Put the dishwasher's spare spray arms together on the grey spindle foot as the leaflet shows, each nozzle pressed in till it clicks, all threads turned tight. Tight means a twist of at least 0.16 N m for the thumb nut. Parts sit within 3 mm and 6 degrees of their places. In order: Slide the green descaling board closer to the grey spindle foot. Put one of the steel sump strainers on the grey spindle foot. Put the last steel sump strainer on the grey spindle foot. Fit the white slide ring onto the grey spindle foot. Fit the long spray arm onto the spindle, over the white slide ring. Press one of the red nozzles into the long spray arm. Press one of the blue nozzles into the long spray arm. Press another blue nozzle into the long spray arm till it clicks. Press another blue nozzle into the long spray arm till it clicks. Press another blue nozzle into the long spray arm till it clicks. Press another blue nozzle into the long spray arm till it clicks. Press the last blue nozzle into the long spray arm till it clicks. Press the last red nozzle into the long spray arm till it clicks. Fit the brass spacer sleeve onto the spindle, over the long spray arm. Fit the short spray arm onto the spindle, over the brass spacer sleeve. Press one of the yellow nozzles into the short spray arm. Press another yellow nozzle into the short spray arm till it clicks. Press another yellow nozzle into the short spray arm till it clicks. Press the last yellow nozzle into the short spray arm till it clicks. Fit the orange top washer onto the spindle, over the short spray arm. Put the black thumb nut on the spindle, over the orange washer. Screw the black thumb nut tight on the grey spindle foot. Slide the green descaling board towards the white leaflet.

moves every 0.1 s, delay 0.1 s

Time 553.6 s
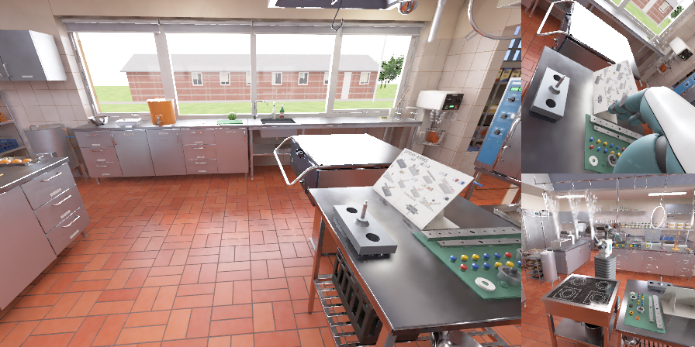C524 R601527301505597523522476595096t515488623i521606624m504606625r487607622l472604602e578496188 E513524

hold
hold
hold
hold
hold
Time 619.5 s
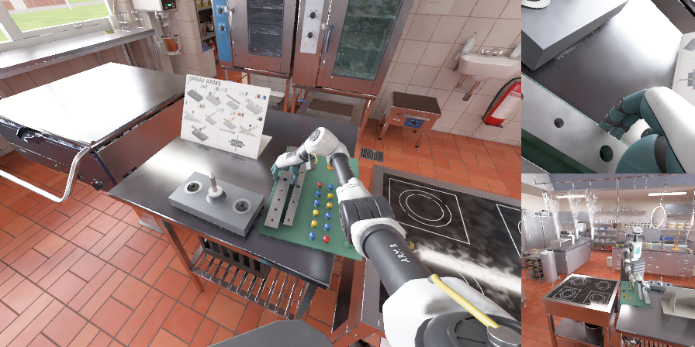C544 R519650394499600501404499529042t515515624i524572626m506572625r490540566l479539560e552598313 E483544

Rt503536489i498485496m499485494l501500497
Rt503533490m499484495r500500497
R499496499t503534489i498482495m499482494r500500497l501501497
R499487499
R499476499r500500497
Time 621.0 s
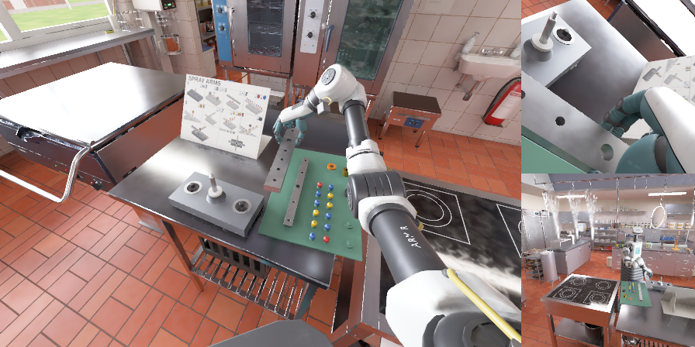C544 R520601394499600501404499529038t515519624i523572625m506572625r490542557l479541552e554583320 E483544

R499479498
R499490498
hold
hold
B501500503
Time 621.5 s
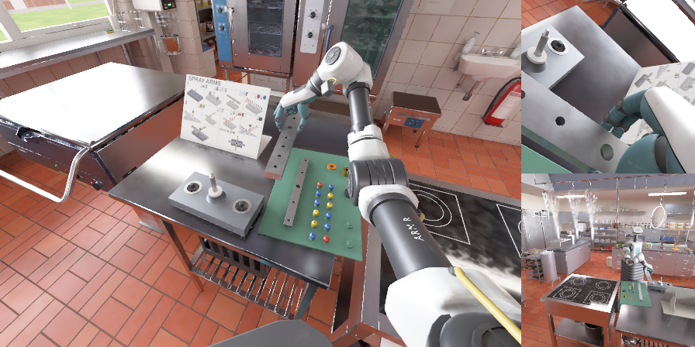C544 R520592394499600500404499529038t515519624i523572625m506572625r490542556l478542551e553578322 E483544

B503500511
B505501524
B508501536
R498497499500500499500 B510501548
B513502558
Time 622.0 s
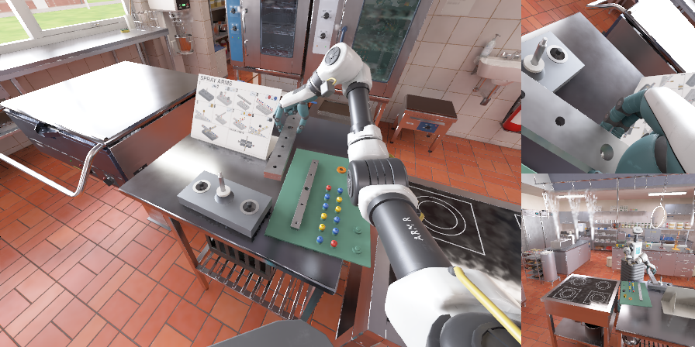C544 R519592394499600501404499529038t515519624i523572625m506572625r490542556l478542551e553578322 E483544

B515502566
B516503573
B516503577
B517503578
B517503579
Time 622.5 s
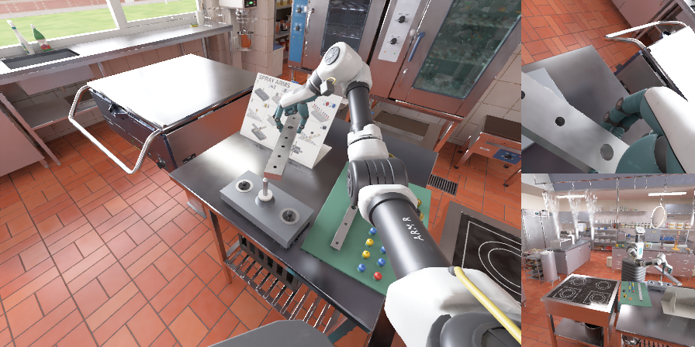C544 R519592394500600500404500529038t515519624i523572625m506572625r490542556l478542551e553578321 E483544

B517503575
R499497498 B516502571
B514502564
B512502556
B510501545
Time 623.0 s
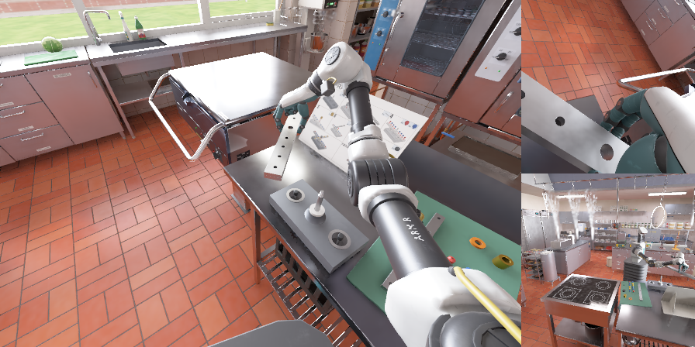C544 R520592393500600500404500529038t515519624i523572625m506572625r490542556l478542551e553578321 E483544

B507501535
B504501522
hold
hold
hold
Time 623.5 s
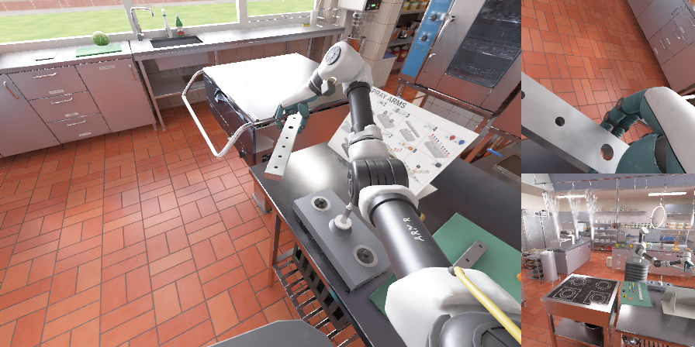C544 R520591393500600500404500529038t515519624i523572625m506572625r490542556l478542551e554579321 E483544

R506493487 B500500500
R512490476500499500500
R521495463500497500500
R526503455500495500500
R530509450500492500500t502534489r500501500
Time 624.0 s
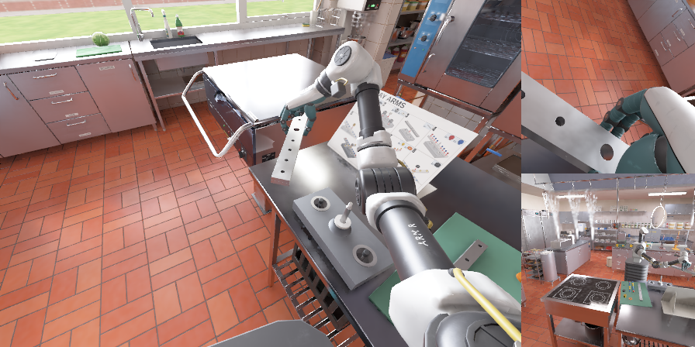C544 R525590385500600501404499527038t515519624i523572625m506572625r490542556l478542551e560584318 E483544

R531510450499490500500
R531510451499487500500
R530511452499485500500
R529511454499483500500
R529510456499481500500
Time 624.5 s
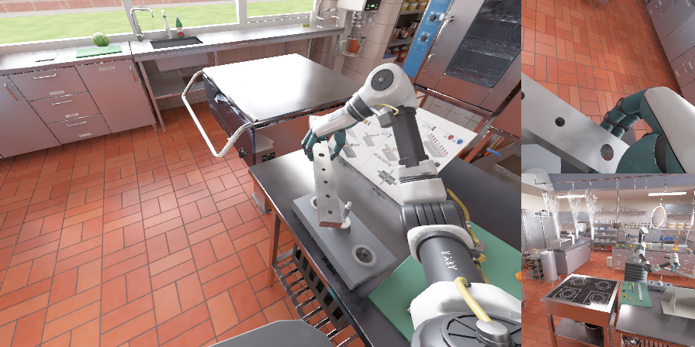C544 R541597359500600501400500506038t515519624i523572625m506572625r490543556l478542551e586592299 E483544

R527509460499480500500
R524509465499480500500
R520511470499480500500
R517512475499481500500
R511513483499484500500
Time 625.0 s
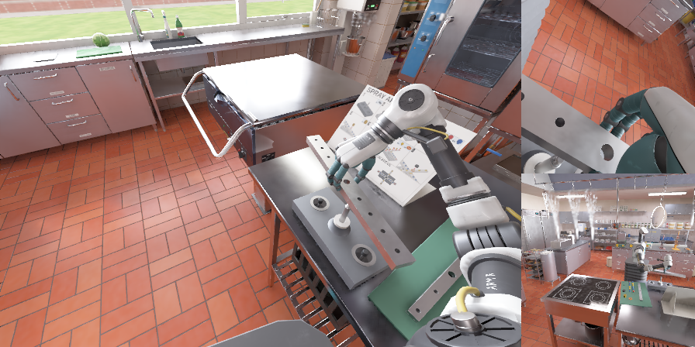C544 R553603343500600501403500475038t514519624i523572625m506572625r490543556l478542551e598589289 E483544

R507513490500487500500
R502508495500493500500
R500502498
hold
hold
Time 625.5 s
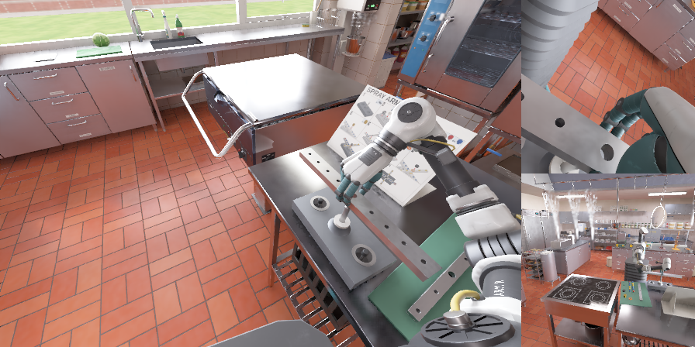C544 R557609338499600500409499458038t514519624i524572625m506572625r490543556l478542551e600589285 E483544

hold
hold
hold
hold
hold
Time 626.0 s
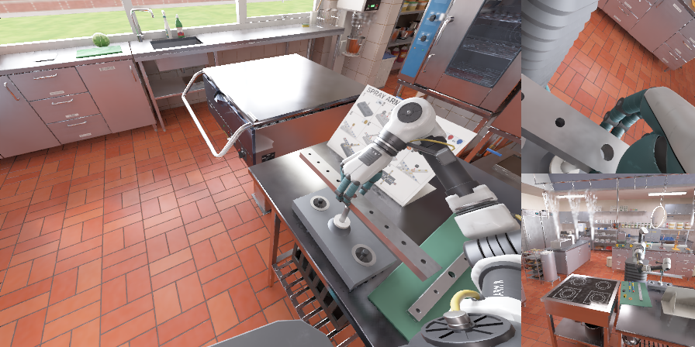C544 R557609338499600500409499458038t514519624i524572625m506572625r490543556l478542551e600589285 E483544

R498504499501500499500
R497512499
R498516499
R499515499501501500500
R499517499
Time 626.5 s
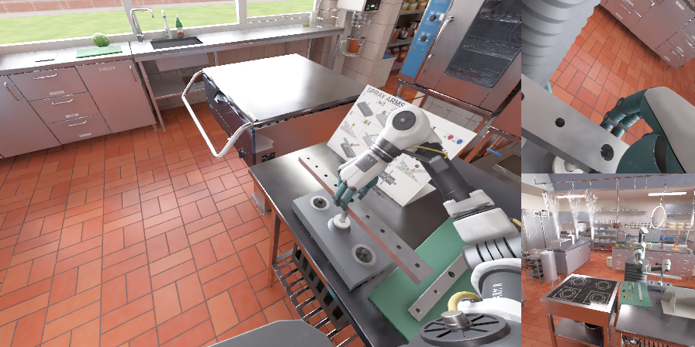C544 R556614338500600501409500458038t514519624i524572625m506572625r490543556l478542551e600591284 E483544

R499521499
R499528499t504534489
R499531499
R499527499
R499517499
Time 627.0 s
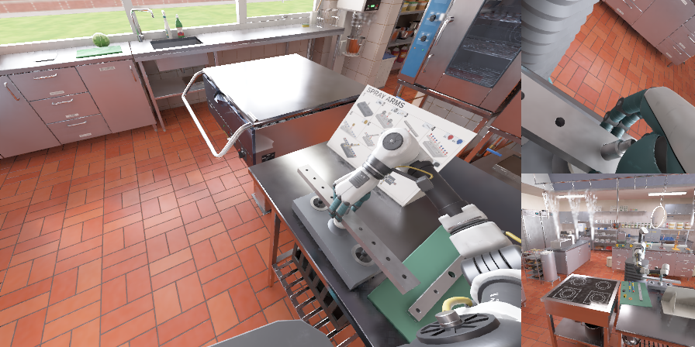C544 R556630338500600501409501459038t515519624i524572625m506572625r490543556l478542551e599596280 E483544

R499507500
hold
hold
R499498499t502526493i499487497m499487496
Rt501509499i500496499m500495499
Rt500499500i500501500m500501500
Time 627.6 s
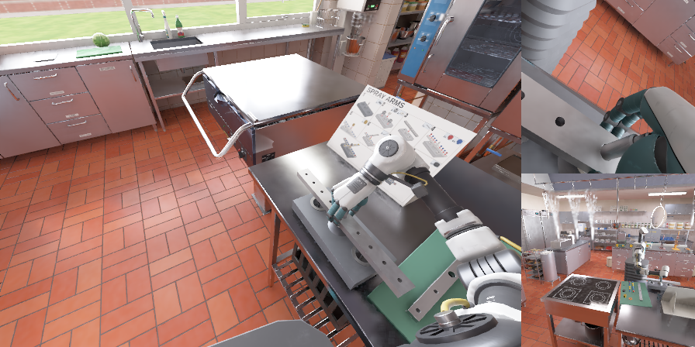C544 R556632339500600502409501459038t515519624i524572625m506572625r490543556l478542551e599597280 E483544

Rt500497500i500503500m500503500
Rt500496500i500505500m500505500
R499496499t500494500i500508500m500508500r500498504l500498504
R499489499t500496500i500505500m500505500r500499503l500499503
R499480499t500499500i500502500m500502500r500498507l501498506
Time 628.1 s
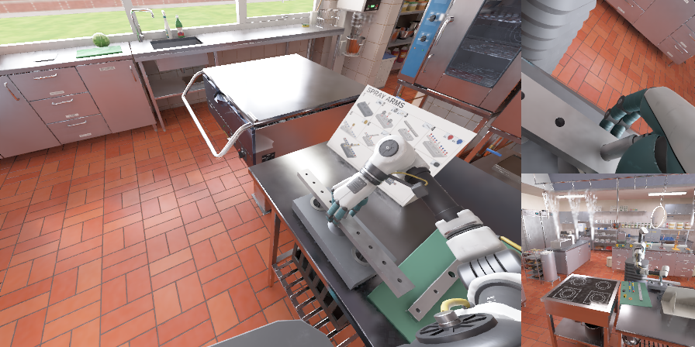C544 R556632339500600502409501459049t515514624i524578625m506578625r490543557l478541552e599597280 E483544

R499470500t500501500r500500504l500500503
R499461500r500500504l500500503
R499457499t500501500r500500502l500500502
R499458499r500500502
R499465499
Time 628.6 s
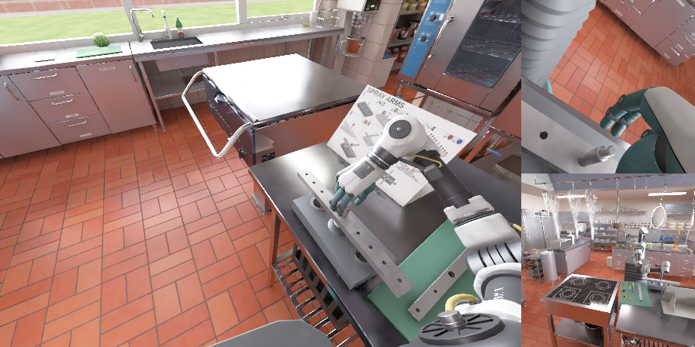C544 R557617339500600502409501459052t515513624i524580625m506580625r490541564l478540557e601591283 E483544

R499475500r500499501l500500501
R499486500r500499501
hold
Rr500500501l501499501
hold
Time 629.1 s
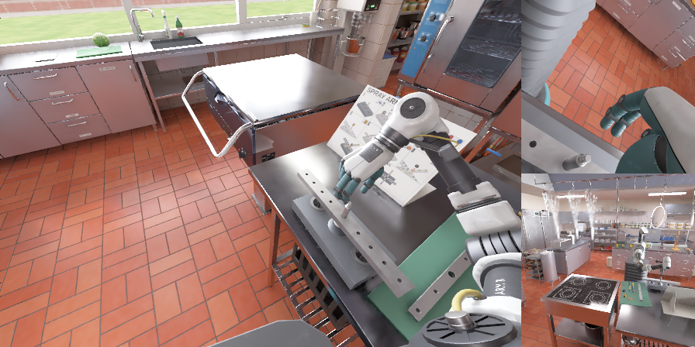C544 R557606339500600502409501459051t515513624i524580625m506580625r490540566l479539560e600588286 E483544

hold
B500500497
B500501487
B499503473
B498504459
B498505447
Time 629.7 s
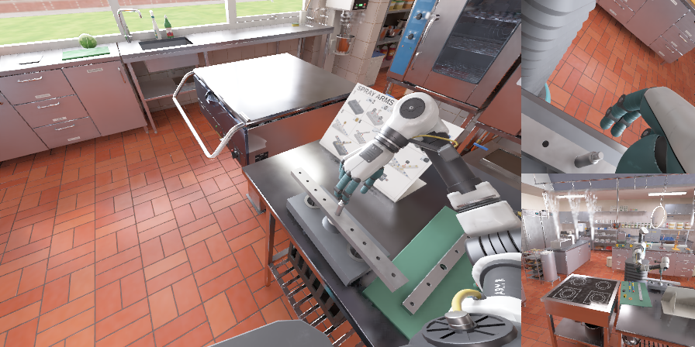C544 R557606338500600501409501459051t515513624i524580625m506580625r490540566l479539560e600588285 E483544

B498507436
R499498498 B498508429
B498508425
B498507424
B498507427
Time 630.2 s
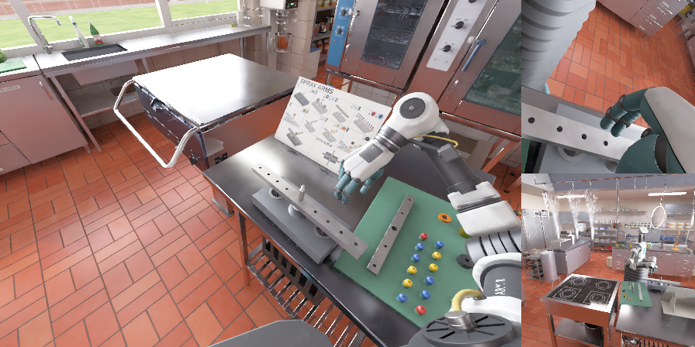C544 R556606338500600502409501459051t515513624i524580625m506580625r490540566l479539560e600588286 E483544

B498507433
B498506440
B498505451
B499503464
B499502478
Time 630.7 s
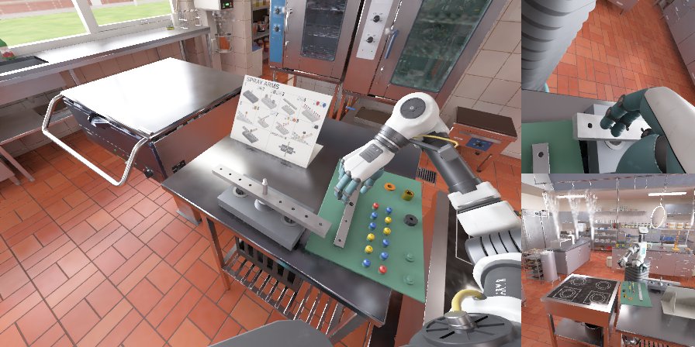C544 R557606339500600502409501459051t515513624i524580625m506580625r490540566l479539560e600588288 E483544

hold
hold
hold
hold
hold
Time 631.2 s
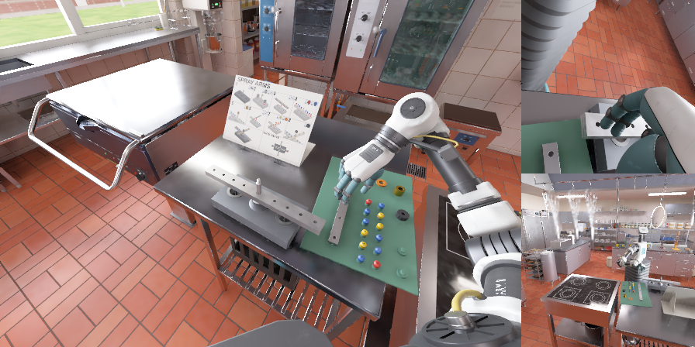C544 R557606338500600502409501459051t515513624i524580625m506580625r490540566l479539560e600588286 E483544

hold
R508501506500505500500t500508500i500492500m500492500
R517505514500510500500t500512500i500488500m500488500
R523510519500515500500t500512500i500488500m500488500
R524514520500517500500t500504499i500498500m500498499
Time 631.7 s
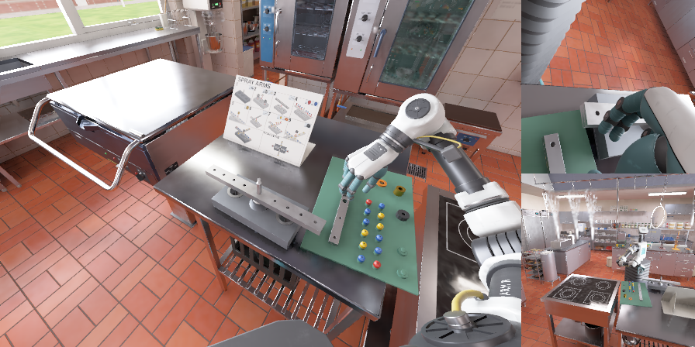C544 R562608343500600501405500470031t515523625i524569625m506569625r490540566l479539560e603586285 E483544

R524516519500519500500t501514497i499494499m500493498r500500498l500501498
R521516517500519500500t500503499i500498499m500497499r499500500l500500499
R520515516500519499500t501514497i499491498m500491498r500500498l500500498
R518515516500519499500t499495501i500502500m500502501r500500501l500500501
R518515515501519500500t500505499i500498500m500498500r500500499l500500499
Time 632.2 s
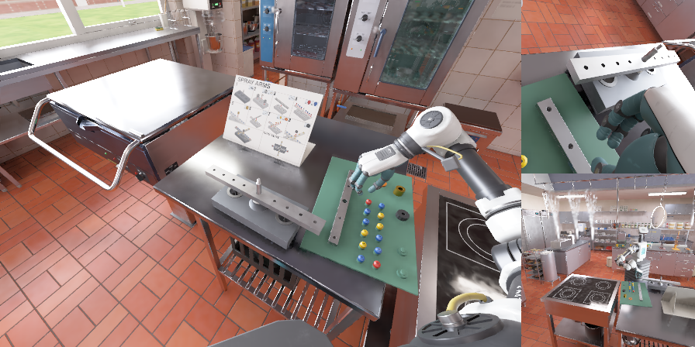C544 R574617353501600500400501504013t516535622i523563624m506562624r490540565l479539558e606583281 E483544

R517515514501519500500t499492502i501504501m500505501r500500501l500500501
R516514513500519500500m500503501r500500501
R515514512500519500500i500502501m500503501
R514514512501519500500
R514514512501519500500
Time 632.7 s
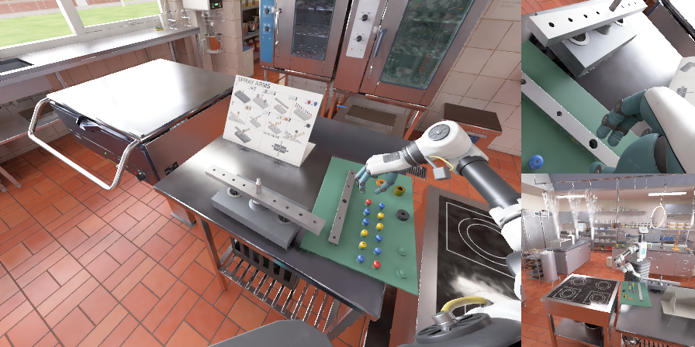C544 R583626360500600500407500537024t515527624i524567625m506567625r490540566l479539559e608581277 E483544

R514515512500519500500
R514516511500519500500
R512517510500519500500
R511518509500518499500
R508519507501515499500
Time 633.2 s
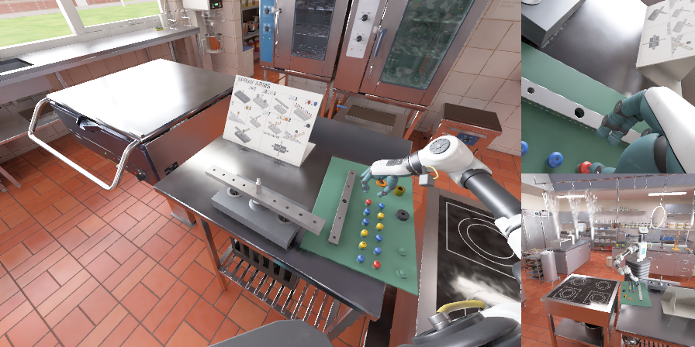C544 R589634365500600500422500563025t515527624i524567625m506567625r490540566l479539559e609582275 E483544

R505517505501510500500
R502510502500505500500
R500503501500502500500
R499499499
hold
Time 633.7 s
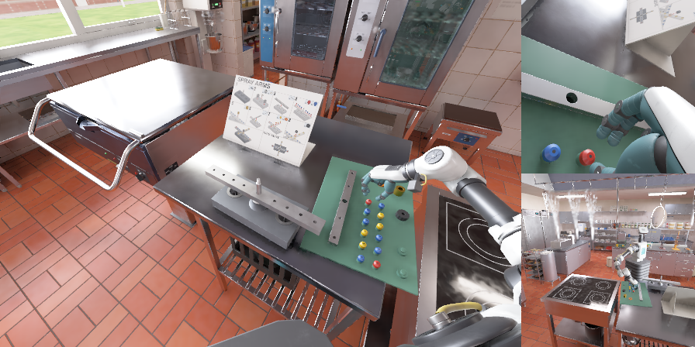C544 R592640367500600500431500572025t515527624i524567625m506567625r490540566l479539559e608585275 E483544

hold
R499505499501497500500
R499513498501495500500
R499517498500496500500
R499515499t500505500i500495500m500495500
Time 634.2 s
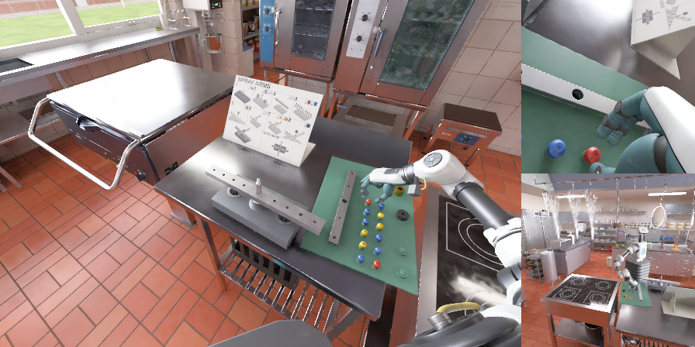C544 R592644367500600501428499569025t515527624i524567625m506567625r490540566l479539559e607587275 E483544

R498509499
R499504499i500495500m500495500
Rt500504500i500495500m500495500
Rt500503500i500495500m500495500
Rt500501500i500494500m500495500
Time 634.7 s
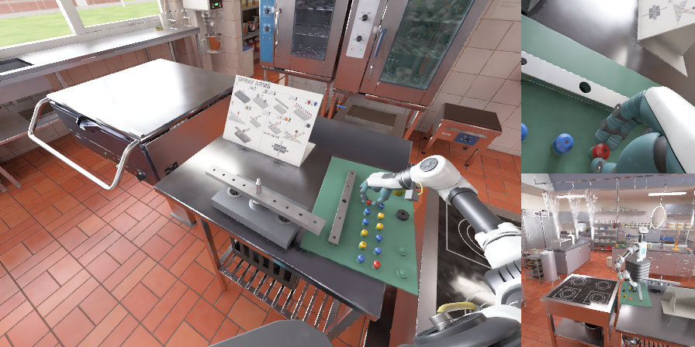C544 R592648367500600500428499569013t515532624i524560626m506561626r490540566l479539559e604591276 E483544

Rt501504499i500498499m500498499
Rt502514496i499495498m500495497r500500498l500500498
R499498499t503522492i498492496m499492495r500500497l501500497
R499492499t502523491i498490496m499490495
R498485499i498488496m499489495r500500497l501501497
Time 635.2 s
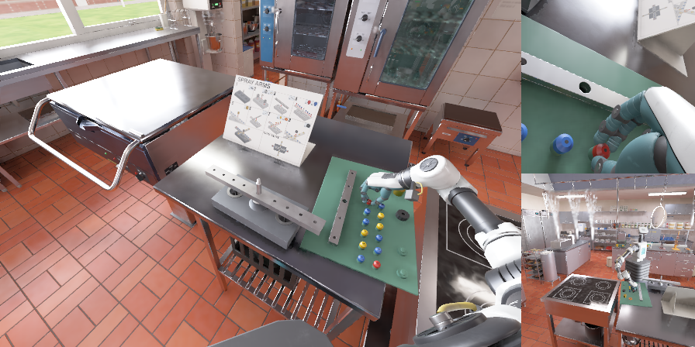C544 R592648367500600500428499569009t515534624i524559625m506559625r490540564l479539557e604591276 E483544

R499481499t502521492r500500497
R499482499l500500498
R499487499i497487495r500500497l500500498
hold
Rr500501497l500501498
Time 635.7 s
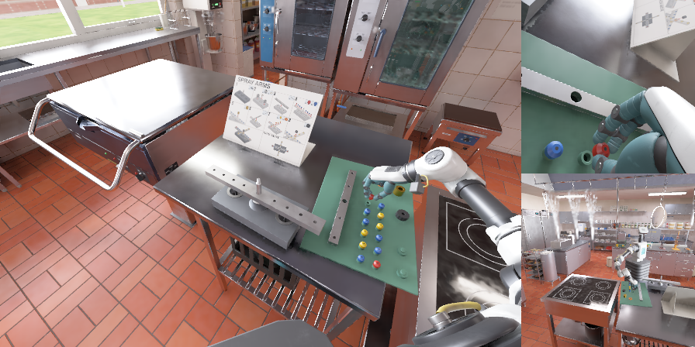C544 R592641367500600500428499569008t515535624i525558626m505558625r490540560l479540554e607586275 E483544

hold
hold
R485493501500498499500r499501498l500501499
R470487504500497499500
R455484506500496500500
R448486508500496500500t501520492r500502499
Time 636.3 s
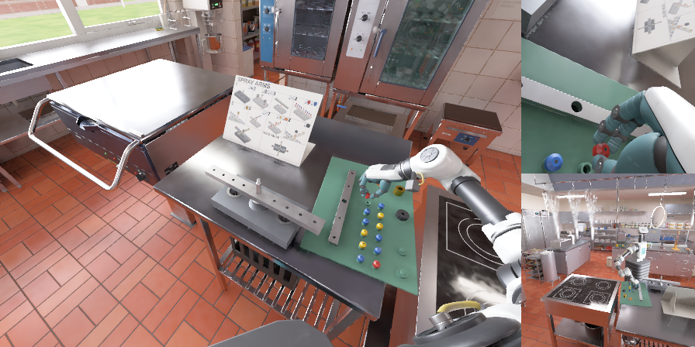C544 R584638368500600500426500567008t515535624i525558626m505558625r490542556l478541551e605588277 E483544

R444487509500495500500
R443487509500495500500
R444488508500495500500
R445488508500495500500
R444488508500495501500
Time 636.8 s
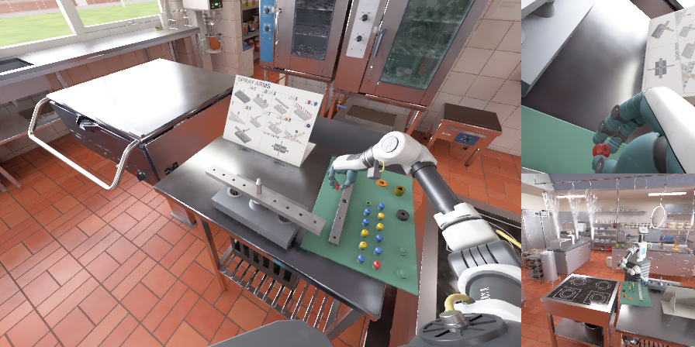C544 R559633372500600500421500561008t515535624i525558626m505558625r490543556l478541551e595598285 E483544

R443488509501495501500
R444489508501496500500
R444489508500496500500
R443489508500495500500
R444490508500495500500
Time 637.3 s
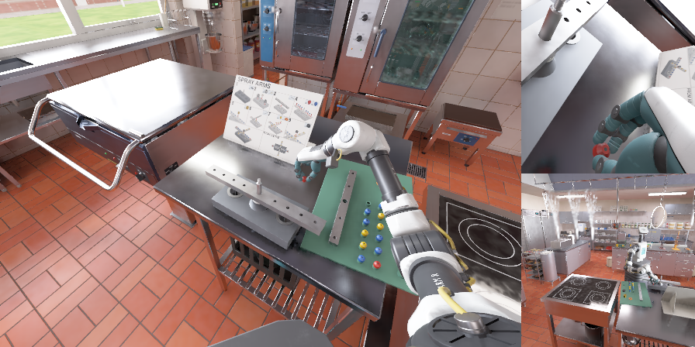C544 R531628377500600500416500554008t515535624i525558626m505558625r490543556l478541551e575606297 E483544

R445491507500495500500
R444490507500495500500
R444490508501495500500i496487495
R444491508501495500500
R444492508501495500500
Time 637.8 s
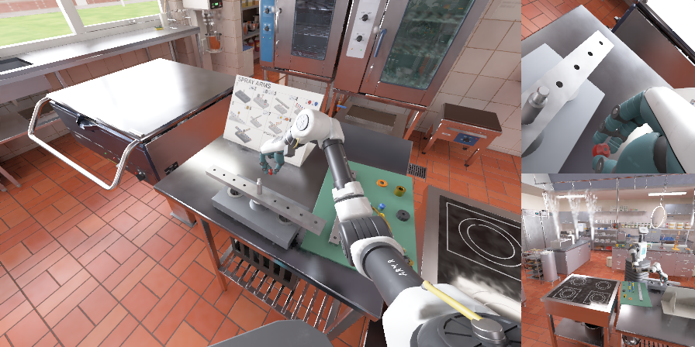C544 R503624382500600500411500547008t515535624i524558626m505558625r490543556l478541551e550607307 E483544

R444492508501495500500
R444493508501495500500
R444494507500495500500
R444496507500496501500
R445498507501496501500
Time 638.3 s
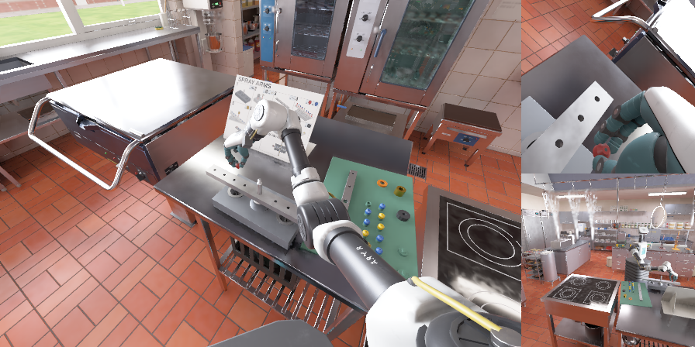C544 R472621387500600500407501537008t515535624i523559626m505558625r490543556l478541551e524596314 E483544

R456503506501496500500
R470507504
R485506502
R495501500501500501500
hold
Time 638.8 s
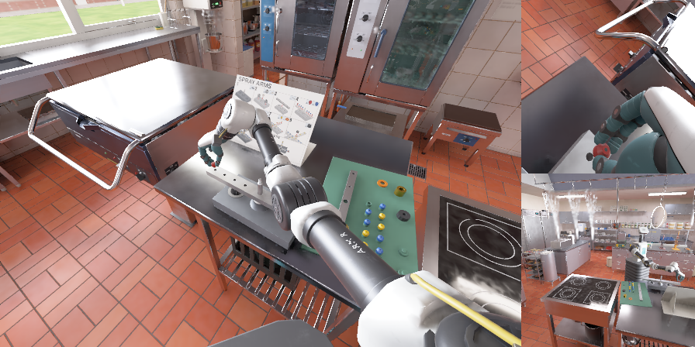C544 R455624389501600500406501533008t515535624i523559626m505558625r490543556l478541551e516588316 E483544

R500498498
hold
R500501498501500503500
R502504497501500508500
R503510496501500509500
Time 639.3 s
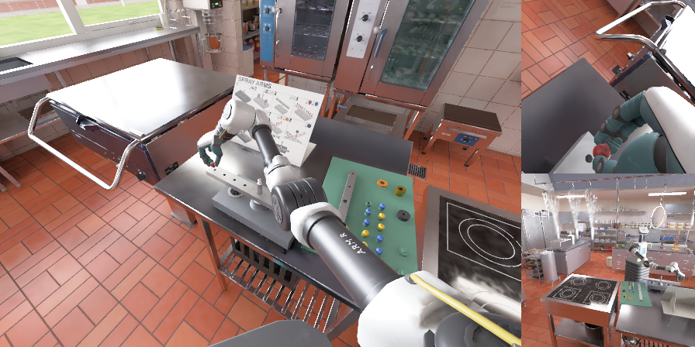C544 R455624390498600501406498533008t515535624i523559626m505558625r490543556l478541551e516589316 E483544

R502514497
R501512498
R502505497
R502501496499500499500t501520493i498486494m501491496
R501500497498500497500
